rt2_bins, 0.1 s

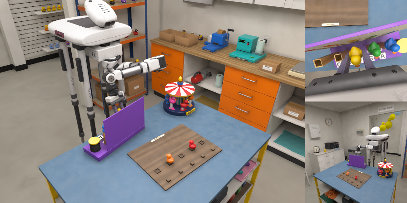R 570 -199 1043, 29 3 -96, 12 -99 0, 36. Base. Camera 1568 -889 1846, -62 60 -52, 70 72 0

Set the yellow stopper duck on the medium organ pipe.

0 128 128 125 128 128 128 185 128 128 128
